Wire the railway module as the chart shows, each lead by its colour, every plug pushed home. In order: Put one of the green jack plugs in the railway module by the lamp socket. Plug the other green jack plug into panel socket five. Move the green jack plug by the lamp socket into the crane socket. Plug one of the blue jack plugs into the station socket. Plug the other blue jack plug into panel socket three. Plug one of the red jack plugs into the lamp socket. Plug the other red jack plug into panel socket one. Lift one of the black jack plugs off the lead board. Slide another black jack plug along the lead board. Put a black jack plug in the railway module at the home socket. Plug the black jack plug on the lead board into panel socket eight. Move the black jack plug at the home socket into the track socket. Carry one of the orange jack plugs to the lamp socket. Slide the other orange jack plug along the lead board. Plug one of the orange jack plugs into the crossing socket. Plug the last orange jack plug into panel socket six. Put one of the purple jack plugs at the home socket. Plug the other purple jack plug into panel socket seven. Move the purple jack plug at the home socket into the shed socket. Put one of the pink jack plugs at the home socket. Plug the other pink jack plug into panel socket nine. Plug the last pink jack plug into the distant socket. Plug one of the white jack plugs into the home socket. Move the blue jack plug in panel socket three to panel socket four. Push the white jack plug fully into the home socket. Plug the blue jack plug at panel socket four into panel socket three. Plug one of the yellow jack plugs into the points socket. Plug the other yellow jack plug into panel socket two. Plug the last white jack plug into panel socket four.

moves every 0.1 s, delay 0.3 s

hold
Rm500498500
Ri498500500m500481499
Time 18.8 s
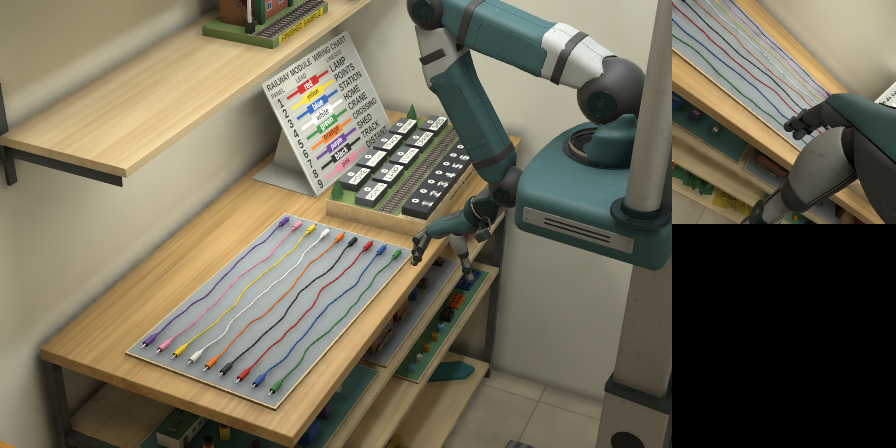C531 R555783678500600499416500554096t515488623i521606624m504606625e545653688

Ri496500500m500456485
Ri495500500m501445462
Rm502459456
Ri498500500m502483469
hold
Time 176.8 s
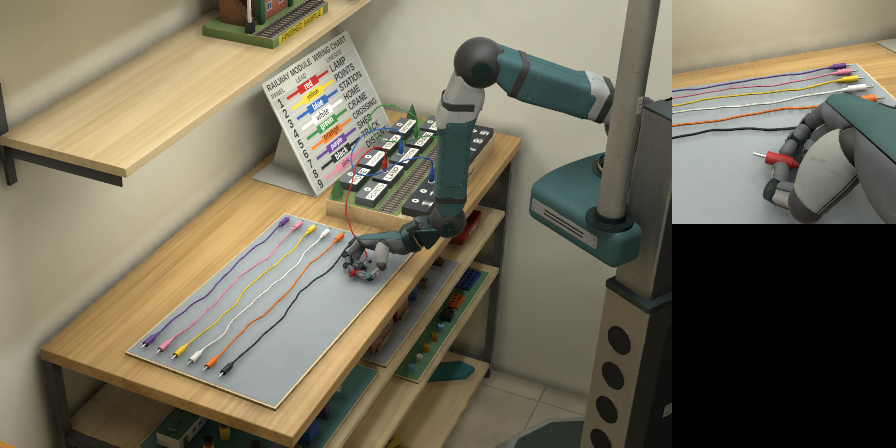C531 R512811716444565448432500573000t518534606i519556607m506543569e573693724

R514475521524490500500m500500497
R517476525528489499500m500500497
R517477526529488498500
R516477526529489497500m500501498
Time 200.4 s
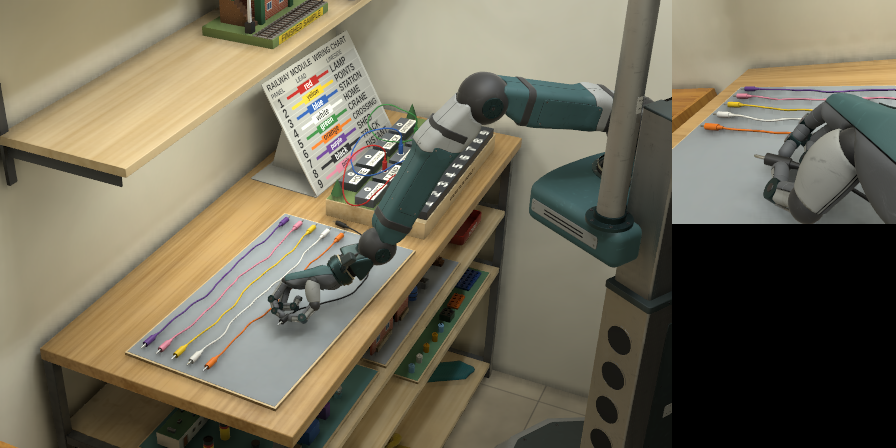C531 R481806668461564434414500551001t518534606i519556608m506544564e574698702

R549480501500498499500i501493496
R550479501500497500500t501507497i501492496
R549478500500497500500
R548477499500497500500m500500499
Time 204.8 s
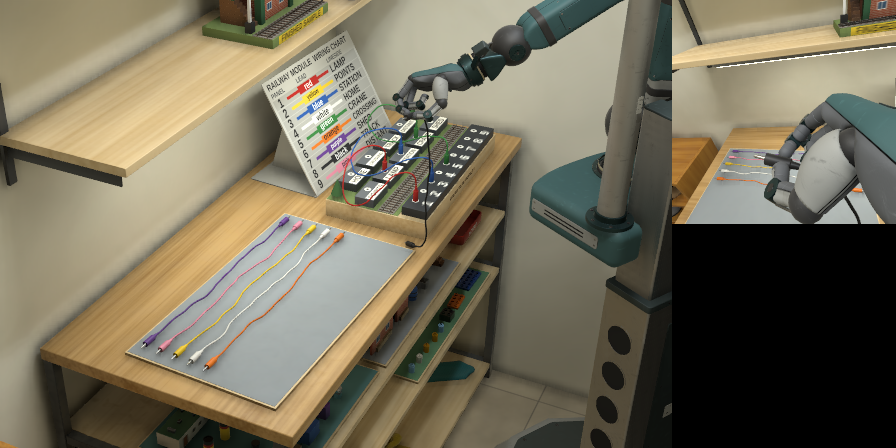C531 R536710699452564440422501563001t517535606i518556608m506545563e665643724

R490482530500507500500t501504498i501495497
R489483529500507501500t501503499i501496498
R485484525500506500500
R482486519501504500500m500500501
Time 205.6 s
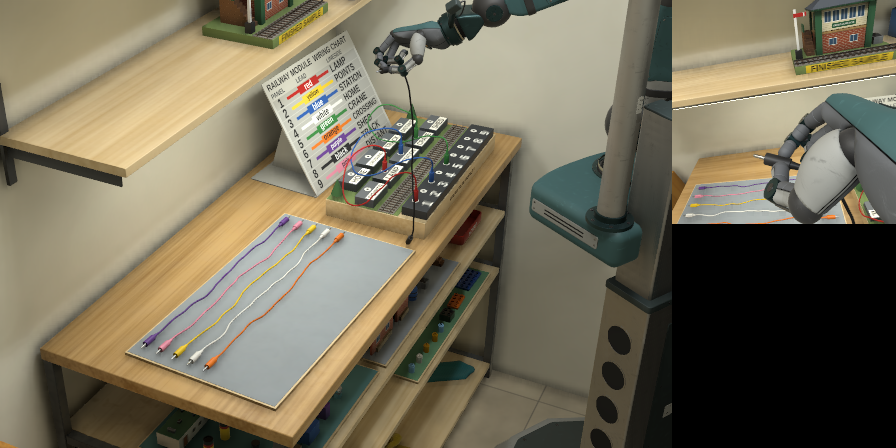C531 R524697719443565449433500574001t517534606i519556608m506545564e660642722

R478493497500499500500
R478494497
R479494497
R480494497500499501500
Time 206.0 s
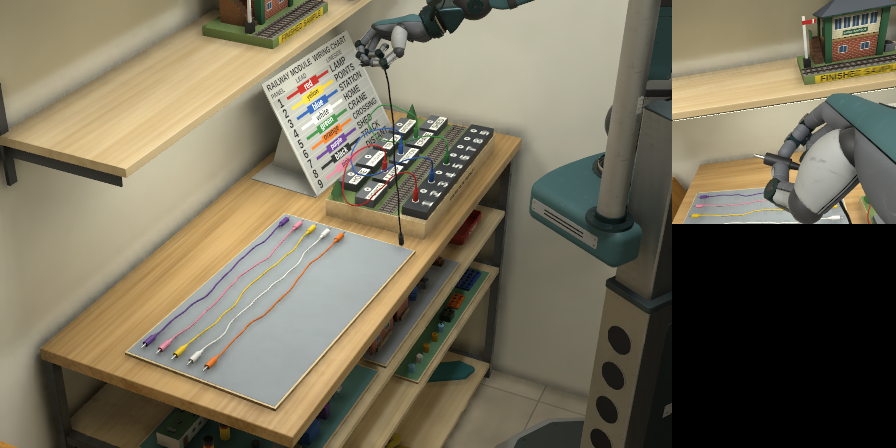C531 R515694718444565448433500574001t517534606i519556608m506545565e651642722

R488496497
R496498499
hold
hold
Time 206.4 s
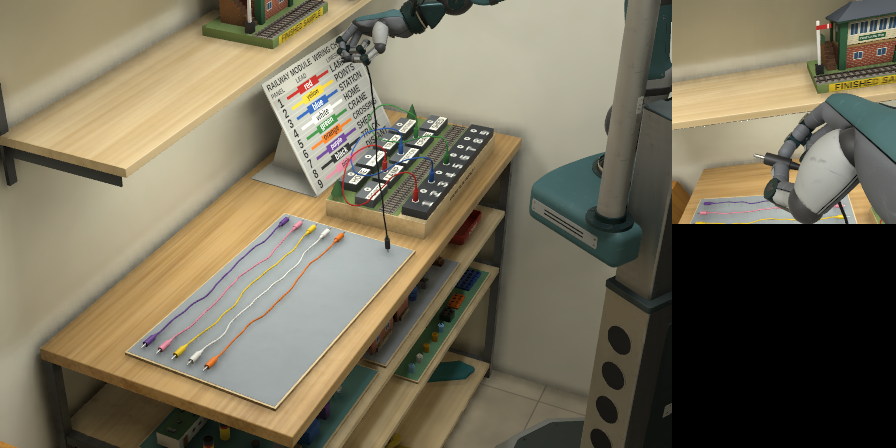C531 R507692717444565448432500573001t517534606i519556608m506545565e644642722

hold
hold
R500500500
hold
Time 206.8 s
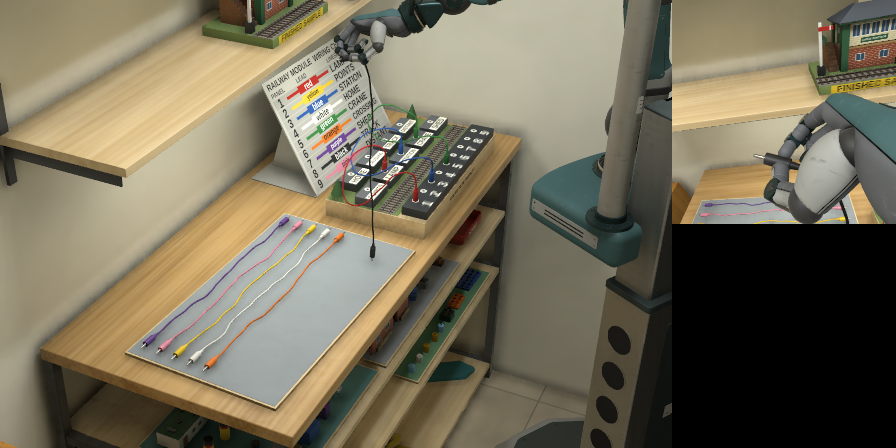C531 R507692717444564448432500573001t517534606i519556608m506545565e644642722

hold
hold
hold
hold
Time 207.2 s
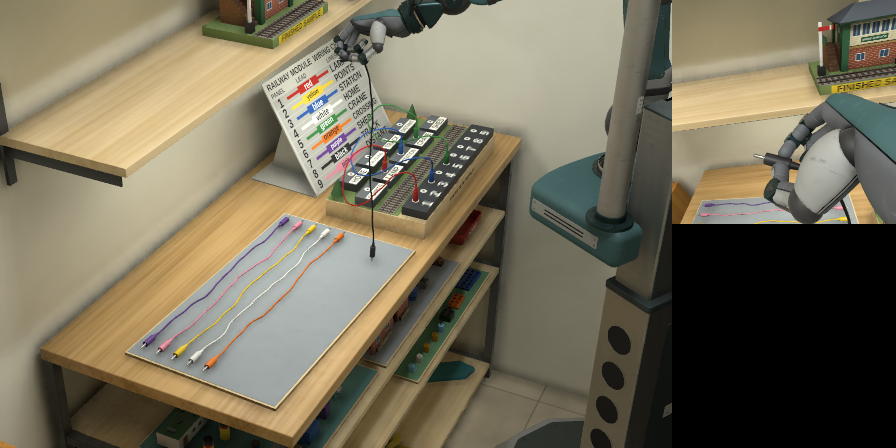C531 R507692717444564448432500573001t517534606i519556608m506545565e644642722

hold
hold
hold
R502499506500501500500
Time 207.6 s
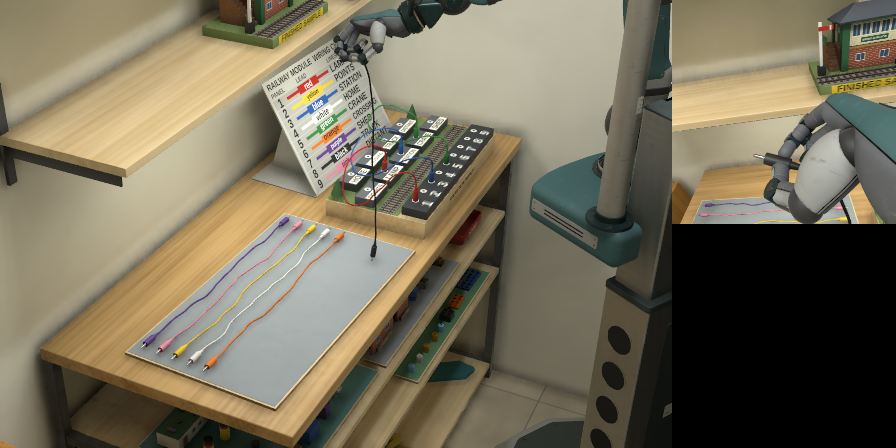C531 R507692717444564448432500573001t517534606i519556608m506545565e644642722

R503499511500502500500
R504498514500503500500
R504498514500503500500
R504498514500503500500
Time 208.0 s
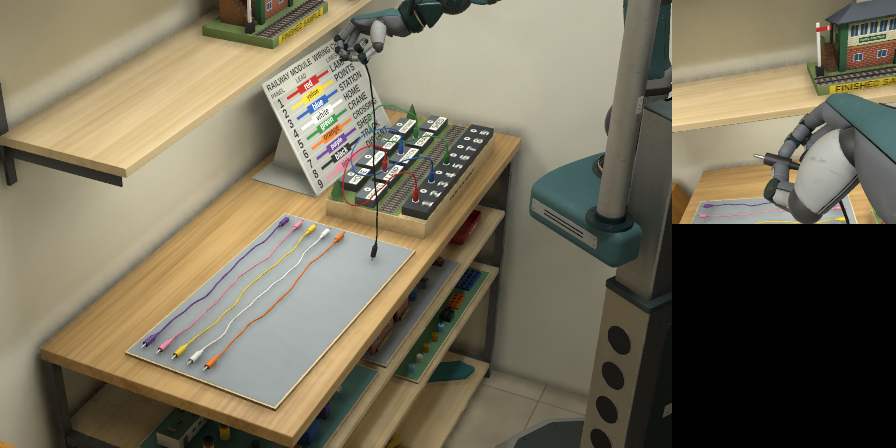C531 R508692719443564449433500574001t517534606i519556608m506545565e645642722

R503499514500503500500
R503501513500503500500
R502504511
R501508505
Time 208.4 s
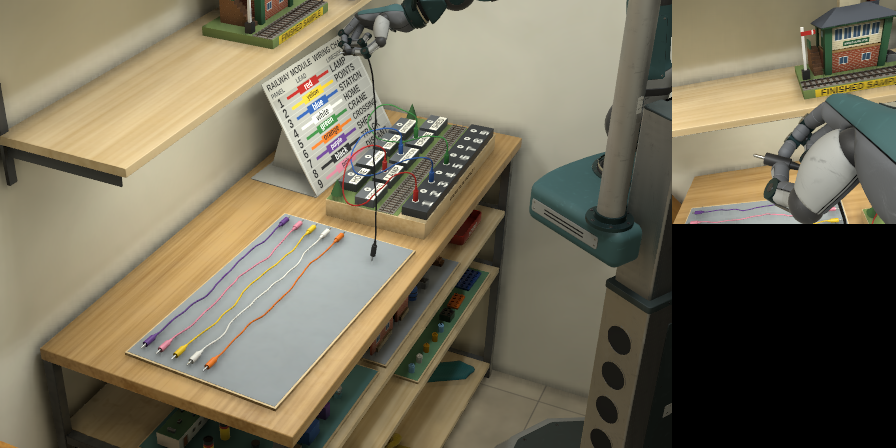C531 R509691725441564451436500577001t517534606i519556608m506545565e646642723

R499511499
R498513495
R498513494500499500500
R497513491500498500500
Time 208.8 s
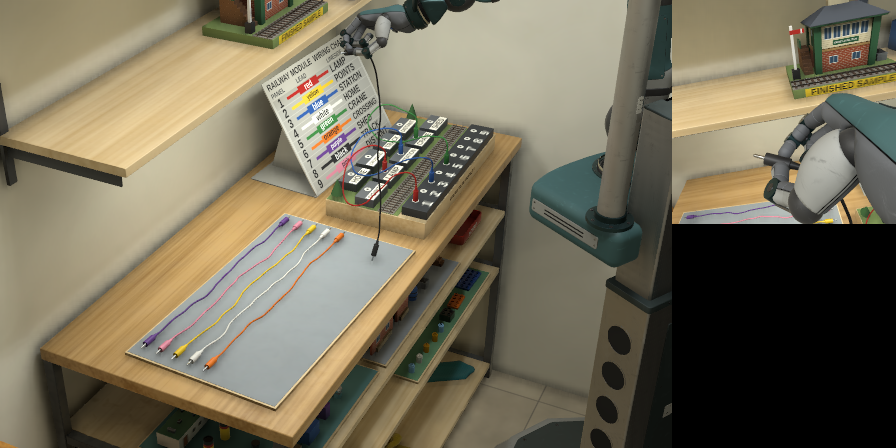C531 R510694727440564452437500578001t517534606i519556608m506545565e646642723

R495514487500497500500
R492514480500496500500
R489515473500495500500
R488514470500494500500
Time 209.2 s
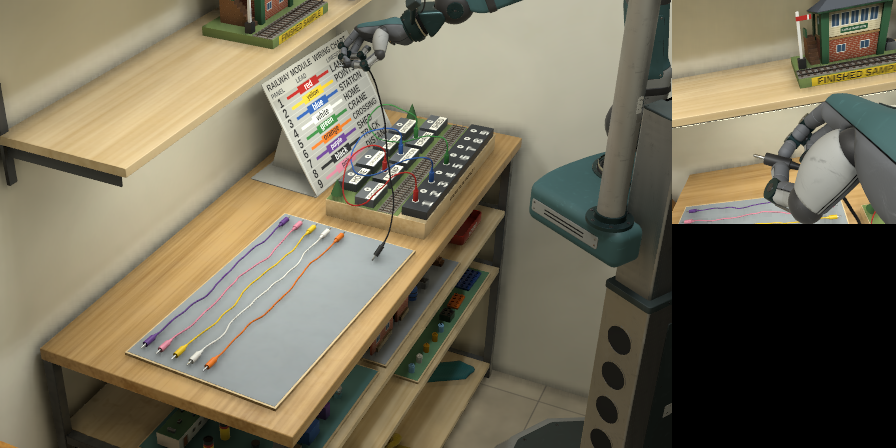C531 R508700723442564450435500576001t517534606i519556608m506545565e643642723

R488515469500494500500
R488516468500494500500
R487519465500494500500
R485523462500493500500
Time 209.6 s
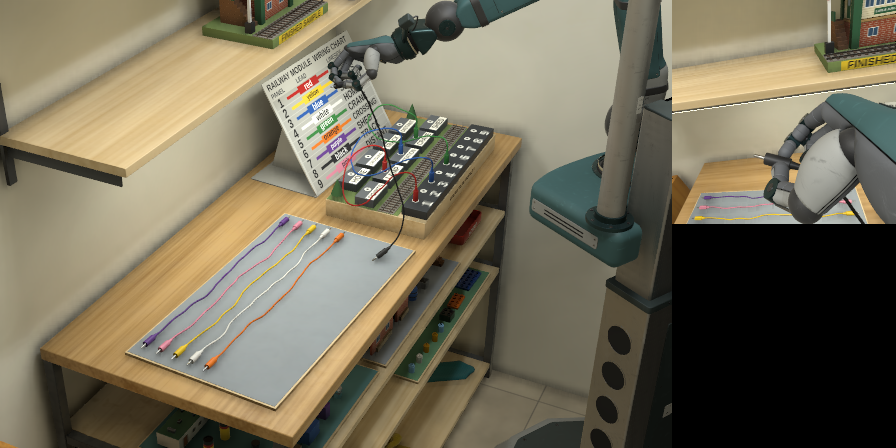C531 R503706712446565446429500571001t517534606i519556608m506545565e636643722

R484527459500493500500
R484529458500493500500t501504498
R484529458499493501500t501505498i501495497m500500499
R484529458499493501500t501506497i501494496
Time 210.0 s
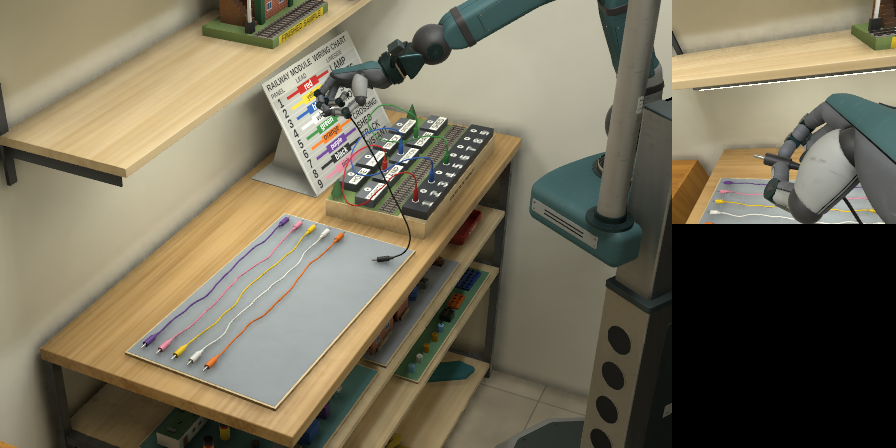C531 R497715696452565441423500563001t517534606i519556608m506545565e625646719

R484530459500494500500i501493496m500500498
R484531460500494500500t501507497
R484533461500494500500
R485534462500495501500
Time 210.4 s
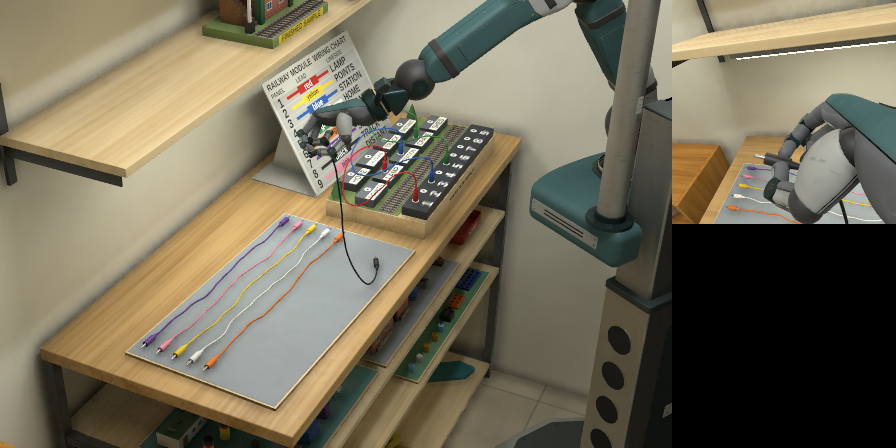C531 R490728679458565436417500555001t518535606i519556608m506545564e612652714

R485537463499495501500
R485539464499495501500
R486541465500495500500
R486543467500496500500
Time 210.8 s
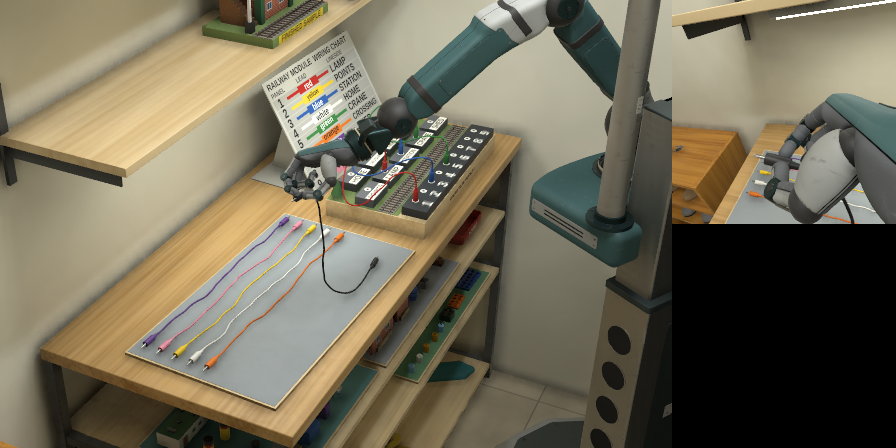C531 R483744661464564433412500548001t517535606i518556608m506545563e599661707

R487545468499496500500
R487546470499497501500
R487546472500497501500
R488546475500497500500
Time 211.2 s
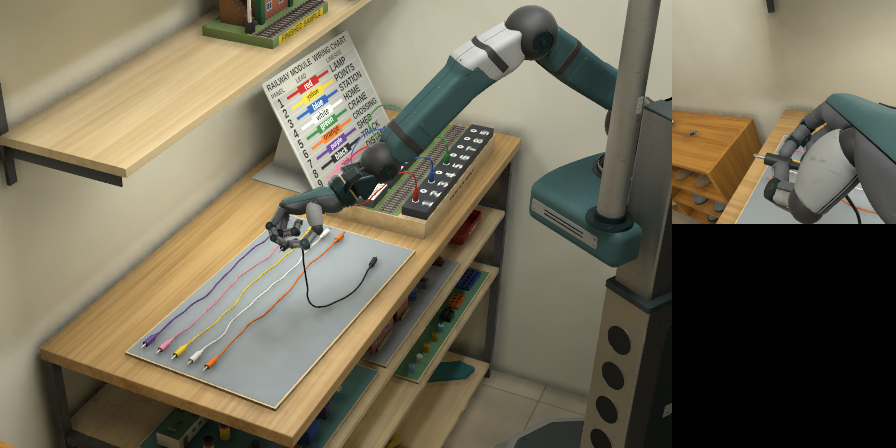C531 R478760649468565431410500543001t517535606i518556608m506545563e588675699

R489545477500498500500
R490544480500498501500
R491543483500498501500
R492543485
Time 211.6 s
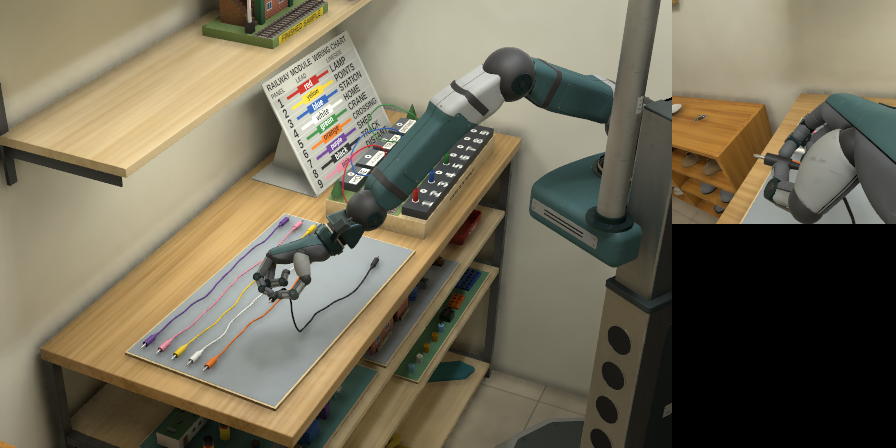C531 R473779637471565430408501539001t517535606i518556608m506545563e579693692

R492543486499499500500
R492544486499499500500
R492542488
R495532493500499501500
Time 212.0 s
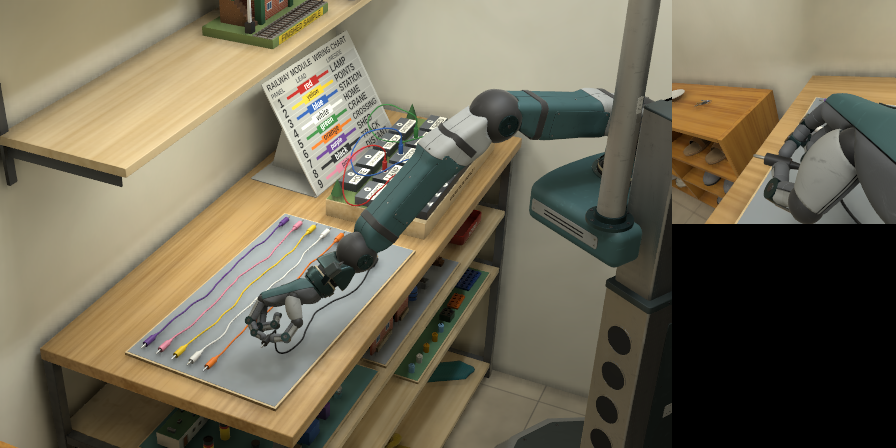C531 R470798630473565429407500536001t517535606i518556608m506545563e575712688

R497520497
R498514499t501506497
R499513499t501504499i501496498
R499508500t501503499m500500501
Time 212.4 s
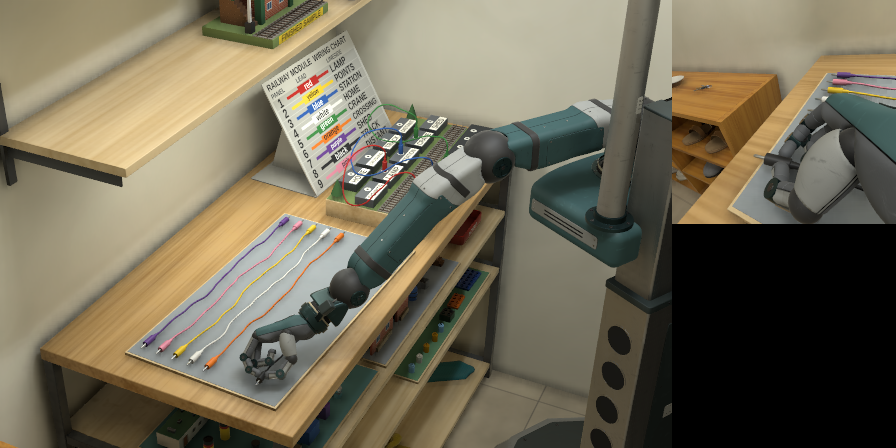C531 R468811626474565428406500535001t517535606i518556608m506545563e574728686

hold
R500500501m500500502
hold
Rt500502499i500497498
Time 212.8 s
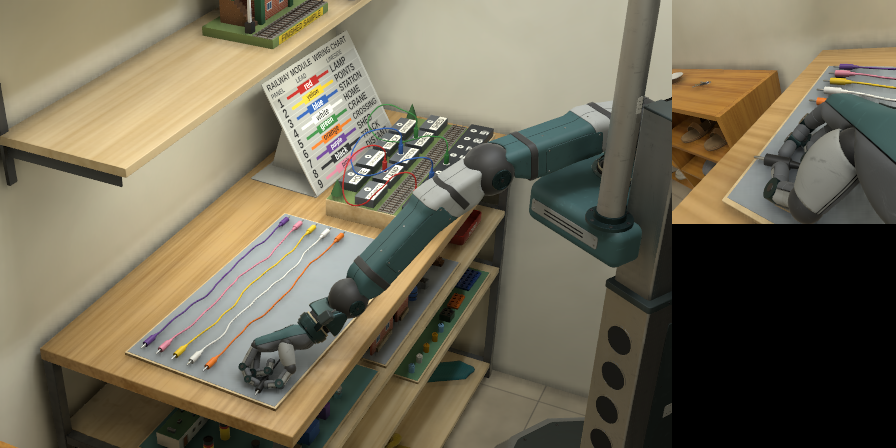C531 R467815625473564428406500535001t518534606i519556608m506545563e574733686

Rt500501500i500499500m500500499
Rt500499500i500501500
Rt500497500i500503500
Rt500495500i500505499
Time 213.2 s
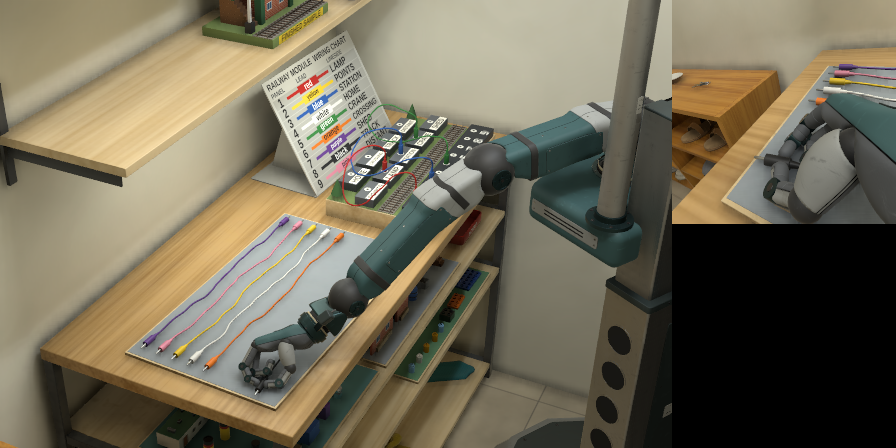C531 R467815626473564428406500535002t518534606i518556609m506545564e574733686

Rt499492500i499509499m500499505
Rt500497500i499506499m500500506
Ri499503500m500500506
Rt500502500m500501505
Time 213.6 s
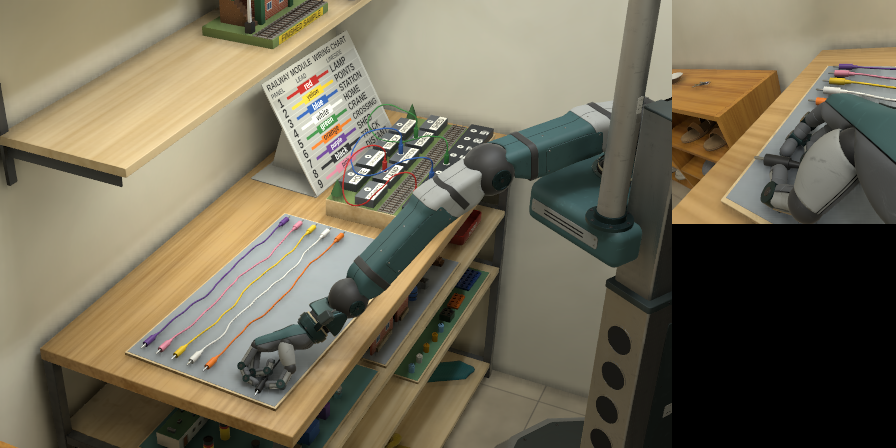C531 R467815626473564428406500535010t518529606i518562608m506544564e574733686

R500499500m500500504
R500497500m500500505
R500488500m499500505
R501477501m499499505
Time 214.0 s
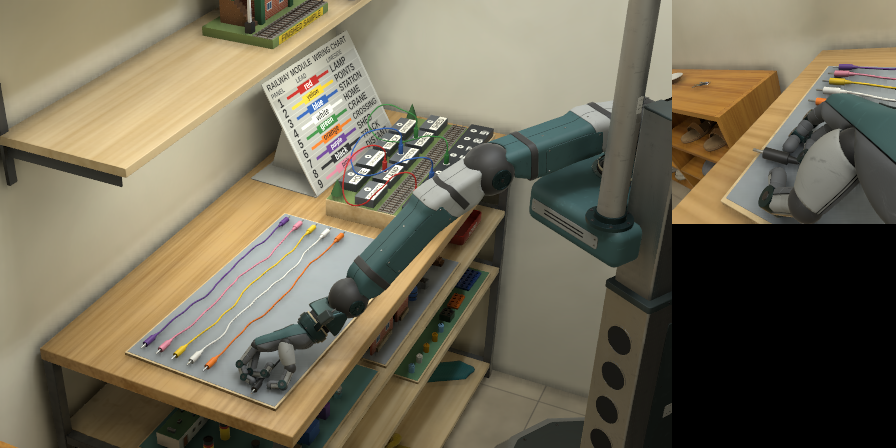C531 R467815626473564428406500535012t517528606i517565608m506545572e574733686

R503470505501500500500m500499501
R507471514503500499500m500500498
R516477531506500499500m500500498
R524483548508500499500
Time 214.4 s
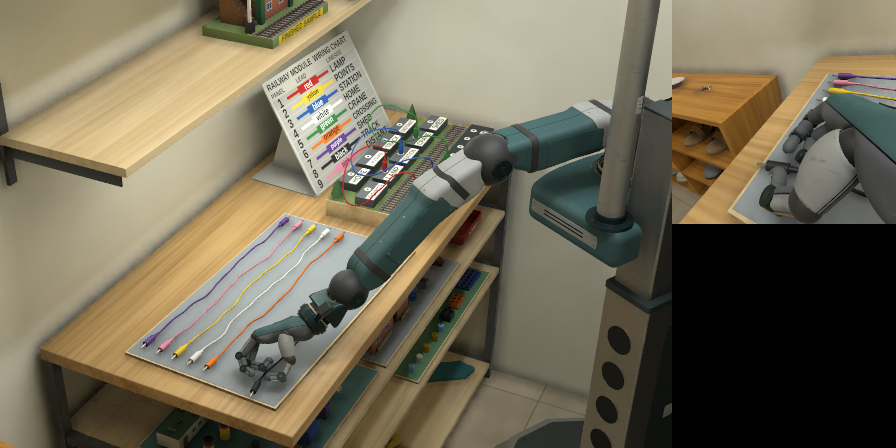C531 R468807627473565428406500535010t517529606i517565608m506543577e574724686

R529487558510500499500
R530488560511500498500
R530490559511501497500
R530490559510501497500
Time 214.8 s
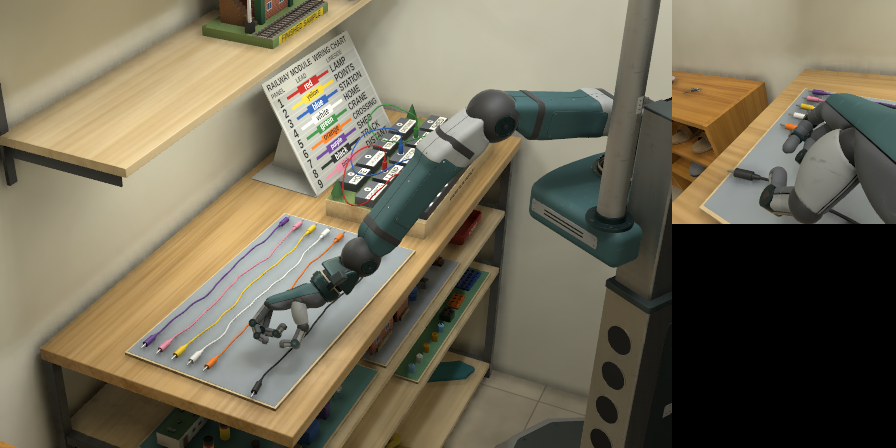C531 R476799644473572436406497535010t517529606i517565608m506543575e575702693

R530490560510501497500
R530489561510501496500
R529490560510502496500
R529490560510502496500
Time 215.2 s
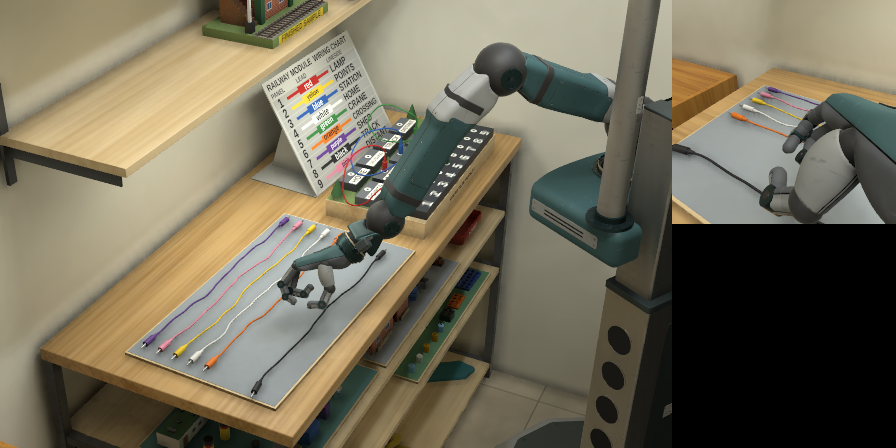C531 R491795672475582449407494536010t517529606i517565608m506543575e580685703

R530490561510502496500
R530490562509503495500
R529490562509504495500
R529490562508504494500
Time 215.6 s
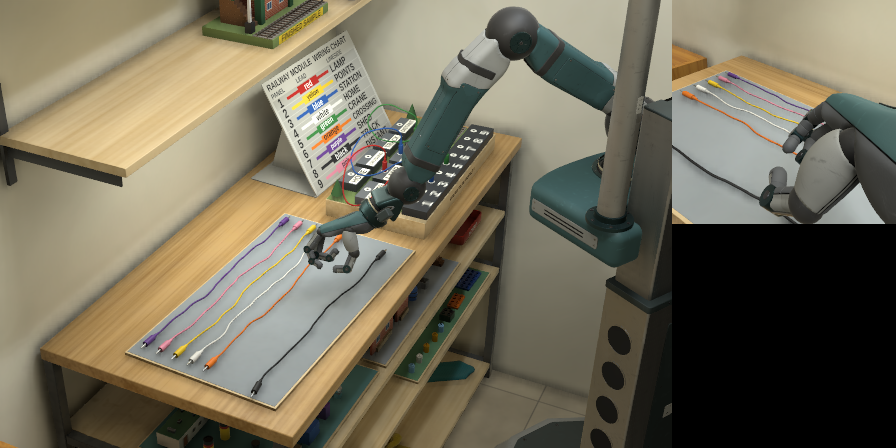C531 R502791694478589459408494538010t517529606i517565608m506543575e586672714

R529490562508504494500
R529490562508504494500
R530493562508505493500
R528499559507505493500
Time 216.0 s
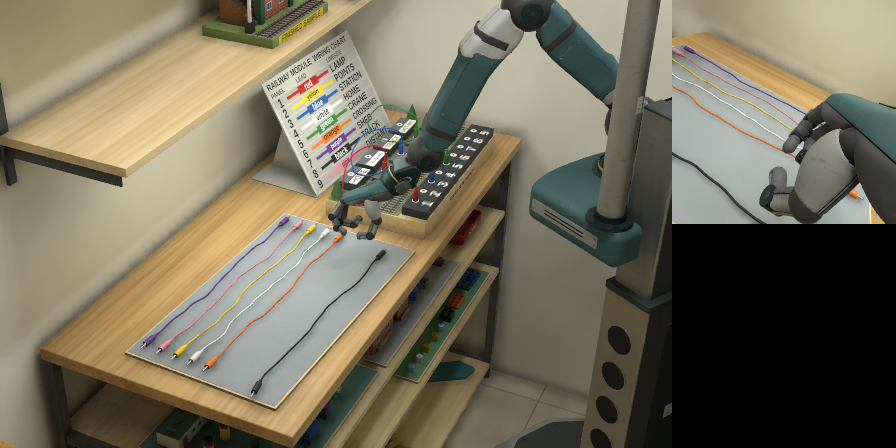C531 R516787722483594472410496543010t517529606i517565608m506543575e595663724

R520515545505503495500
R511532526504501496500
R503544509502499498500
R498543499501498499500
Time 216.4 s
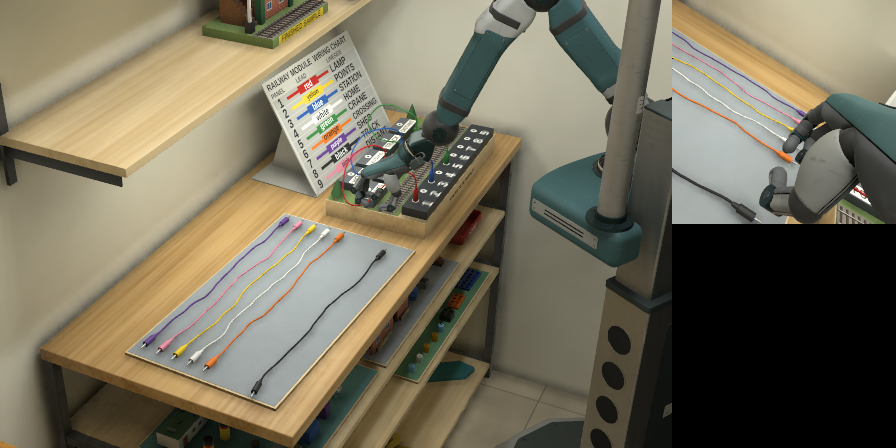C531 R526787741488597480412499547010t517529606i517565608m506543575e600660733

R498527497
R499510499
hold
R501500500
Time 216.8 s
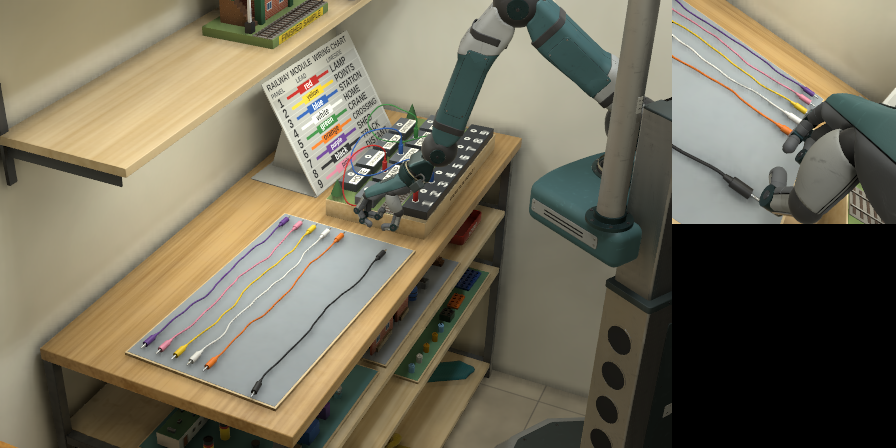C531 R525803742491598482411500546010t517529606i517565608m506543575e589670735

R501501499
R504510493
R507519487499499501500
R506523486499499501500
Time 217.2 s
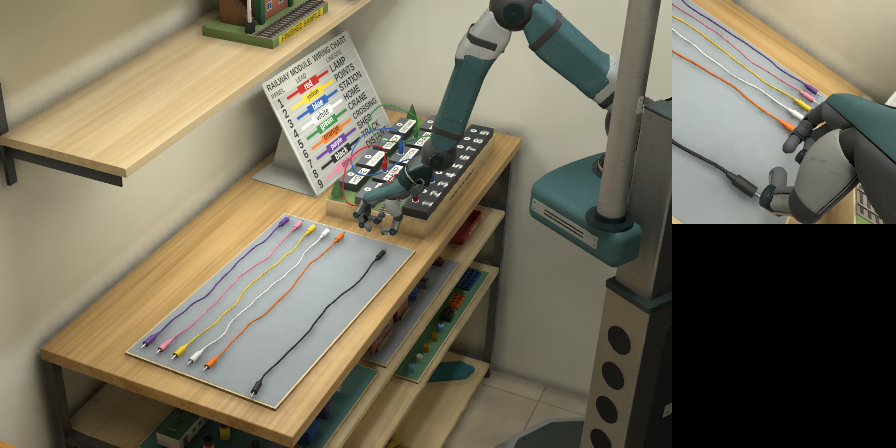C531 R526804742491598481411500546010t517529606i517565608m506543575e589671735

R505522488499499501500
R503518493
R501514497
R500508500
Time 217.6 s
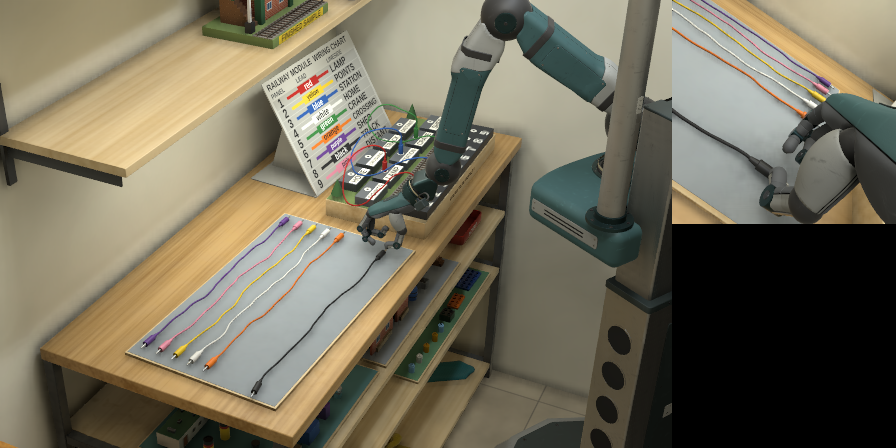C531 R528812737490597480410500544010t517529606i517565608m506543575e584677734

hold
hold
R500500500
hold
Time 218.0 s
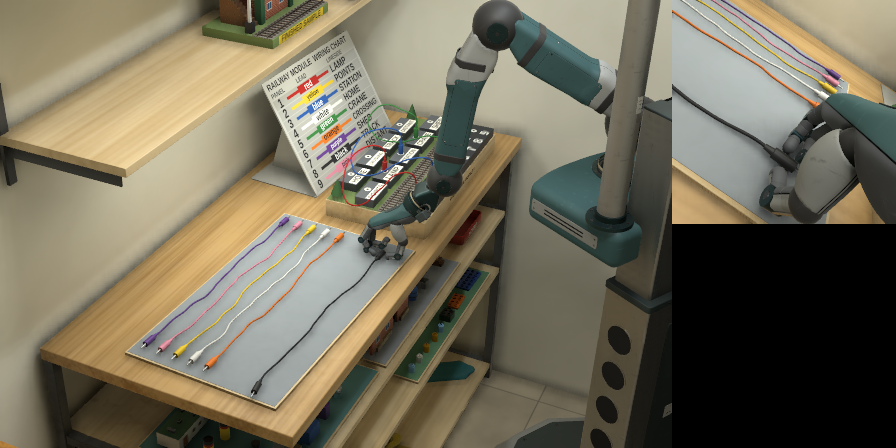C531 R528816736490597480410500544010t517529606i517565608m506543575e581680734

hold
Rt500505500i500495500
hold
Ri501495500
Ri501495500
